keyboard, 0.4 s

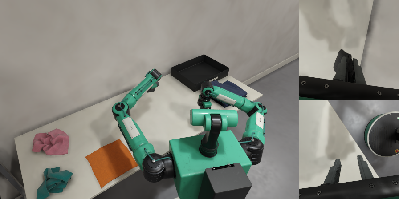R 336 1020 1038, 0 100 -1, 17 -1 -99, 38. L -46 983 1307, -28 82 50, -39 -57 72, 13. Base. Camera 2039, -2 65 76, 100 3 0

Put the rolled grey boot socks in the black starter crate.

L> x3 B 9 -15 0.1
